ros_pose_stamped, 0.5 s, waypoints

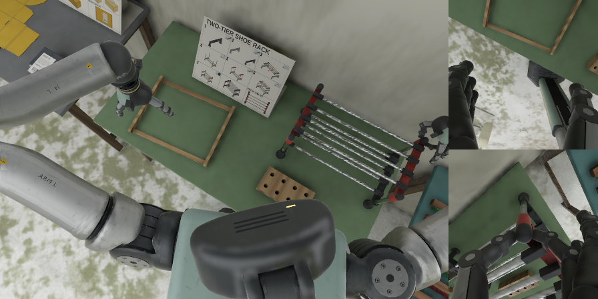R 533 -602 247, 0 1 -100, -83 -55 0, 18, tips 0 -18 144, 23 78 145, 0 18 145, -23 78 145. L 430 361 444, -1 0 -100, 0 -100 0, 126, tips 0 76 145, 23 -74 147, 0 -74 147, -23 -74 147. Base. Camera 95 61 1260, 28 5 -96, 14 -99 -1
right_pose: {position: {x: 0.5328, y: -0.6017, z: 0.2466}, orientation: {x: -0.881, y: 0.473, z: 0.002, w: 0.002}}
right_gripper: {position: 0.0181}
right_thumb: {thumb_x: 0.0000, thumb_y: -0.0178, thumb_z: 0.1436}
right_index: {index_x: 0.0230, index_y: 0.0776, index_z: 0.1452}
right_middle: {middle_x: 0.0000, middle_y: 0.0180, middle_z: 0.1453}
right_ring: {ring_x: -0.0230, ring_y: 0.0777, ring_z: 0.1450}
left_pose: {position: {x: 0.4298, y: 0.3613, z: 0.4436}, orientation: {x: -1.000, y: 0.000, z: 0.003, w: 0.002}}
left_gripper: {position: 0.1261}
left_thumb: {thumb_x: 0.0000, thumb_y: 0.0757, thumb_z: 0.1449}
left_index: {index_x: 0.0230, index_y: -0.0741, index_z: 0.1465}
left_middle: {middle_x: 0.0000, middle_y: -0.0741, middle_z: 0.1465}
left_ring: {ring_x: -0.0230, ring_y: -0.0741, ring_z: 0.1465}
base: {forward: 0.0000, left: 0.0000, turn_left: 0.000}

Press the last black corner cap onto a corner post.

right_pose: {position: {x: 0.5327, y: -0.6021, z: 0.2556}, orientation: {x: -0.881, y: 0.473, z: 0.005, w: 0.002}}
right_gripper: {position: 0.0249}
right_thumb: {thumb_x: 0.0000, thumb_y: -0.0217, thumb_z: 0.1440}
right_index: {index_x: 0.0230, index_y: 0.0769, index_z: 0.1450}
right_middle: {middle_x: 0.0000, middle_y: 0.0222, middle_z: 0.1458}
right_ring: {ring_x: -0.0230, ring_y: 0.0778, ring_z: 0.1449}
left_pose: {position: {x: 0.4295, y: 0.3616, z: 0.4436}, orientation: {x: -1.000, y: 0.000, z: 0.001, w: 0.000}}
base: {forward: -0.0005, left: -0.0003, turn_left: 0.000}
